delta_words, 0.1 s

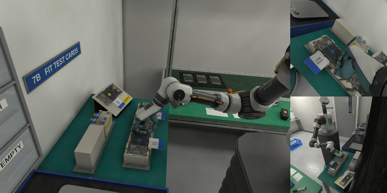R 22 548 617, 1 99 -14, -98 -2 -22, 4, tips 18 33 107, 18 61 108, 6 43 74, -10 41 66, -21 39 60. Base. Camera 594, 2 51 86, 100 -4 0

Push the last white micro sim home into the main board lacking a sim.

R down 1 close 3t500502500i501494500m500500500r500500499l500500500 B500500500
